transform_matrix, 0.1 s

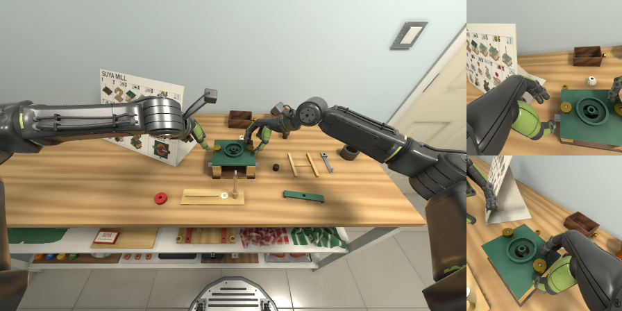R 536 -67 105, -21 42 -88, 89 45 0, 40, tips 15 20 124, 23 74 125, 6 75 125, -10 40 66, -21 39 59. L 503 97 153, 17 -35 -92, -90 -44 -1, 40, tips 15 -19 124, 24 -74 125, 6 -74 125, -10 -40 66, -21 -39 60. Base. Head 0 46. Camera 104 0 499, 70 0 -72, 0 -100 0
right matrix: -0.403 0.891 -0.210 0.536 0.786 0.454 0.420 -0.067 0.469 0.004 -0.883 0.105; gripper: 0.040; thumb: 0.015 0.020 0.124; index: 0.023 0.074 0.125; middle: 0.006 0.075 0.125; ring: -0.010 0.040 0.066; little: -0.021 0.039 0.059
left matrix: 0.399 -0.900 0.175 0.503 -0.830 -0.436 -0.349 0.097 0.390 -0.006 -0.921 0.153; gripper: 0.040; thumb: 0.015 -0.019 0.124; index: 0.024 -0.074 0.125; middle: 0.006 -0.074 0.125; ring: -0.010 -0.040 0.066; little: -0.021 -0.039 0.060
base: 0.000 0.000 0.000
head: 0.001 0.798

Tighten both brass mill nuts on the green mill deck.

right matrix: -0.402 0.891 -0.209 0.536 0.787 0.453 0.418 -0.067 0.468 0.003 -0.884 0.104; thumb: 0.015 0.019 0.124; ring: -0.010 0.040 0.065
left matrix: 0.553 -0.786 0.276 0.510 -0.707 -0.618 -0.343 0.086 0.440 -0.006 -0.898 0.145
head: 0.002 0.798
